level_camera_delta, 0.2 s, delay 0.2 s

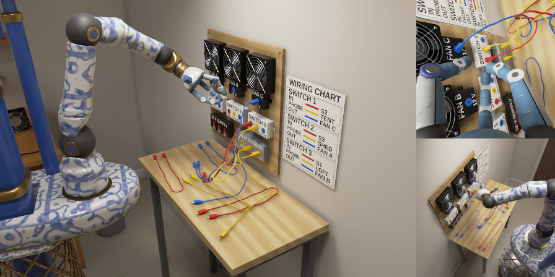R 15 454 1245, 76 60 -25, -49 78 39, 18, tips 0 -34 146, 7 4 147, -7 4 147. Base. Camera 771, -2 44 90, 100 4 0

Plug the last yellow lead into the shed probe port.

R494502501502497502499t500500500i500500500m501500500 B500500500
